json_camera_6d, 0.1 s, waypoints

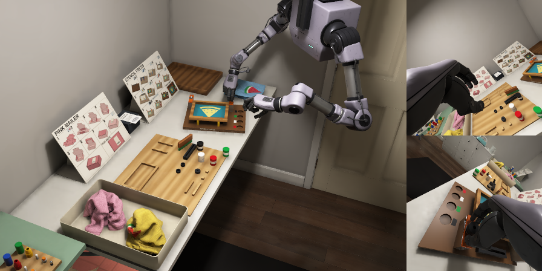R 175 -231 2622, -2 80 60, -33 56 -76, 36, tips 15 21 124, 23 73 125, 5 72 125, -11 40 66, -27 38 59. L 215 -105 1916, -48 53 70, 74 68 -1, 40, tips 15 -19 124, 23 -74 126, 5 -74 125, -11 -40 66, -27 -38 59. Base. Camera 1450, 1 -81 -59
{"right": {"position": [0.175, -0.231, 2.622], "rotation": [0.945, 0.208, -0.253, -0.327, 0.558, -0.762], "gripper": 0.036, "thumb": [0.015, 0.021, 0.124], "index": [0.023, 0.073, 0.125], "middle": [0.005, 0.072, 0.125], "ring": [-0.011, 0.040, 0.066], "little": [-0.027, 0.038, 0.059]}, "left": {"position": [0.215, -0.105, 1.916], "rotation": [0.475, -0.512, 0.716, 0.737, 0.676, -0.006], "gripper": 0.040, "thumb": [0.015, -0.019, 0.124], "index": [0.023, -0.074, 0.126], "middle": [0.005, -0.074, 0.125], "ring": [-0.011, -0.040, 0.066], "little": [-0.027, -0.038, 0.059]}, "base": [0.000, 0.000, 0.000]}

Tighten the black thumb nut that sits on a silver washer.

{"right": {"position": [0.174, -0.232, 2.621], "rotation": [0.919, -0.222, 0.327, 0.395, 0.545, -0.740], "gripper": 0.037, "thumb": [0.015, 0.021, 0.124], "index": [0.023, 0.073, 0.125], "middle": [0.005, 0.072, 0.125], "ring": [-0.011, 0.040, 0.066], "little": [-0.027, 0.038, 0.059]}, "left": {"position": [0.215, -0.105, 1.916], "rotation": [0.475, -0.512, 0.715, 0.737, 0.676, -0.006], "gripper": 0.040, "thumb": [0.015, -0.020, 0.124], "index": [0.023, -0.074, 0.126], "middle": [0.005, -0.074, 0.125], "ring": [-0.012, -0.040, 0.066], "little": [-0.027, -0.038, 0.059]}, "base": [0.000, 0.000, 0.000]}
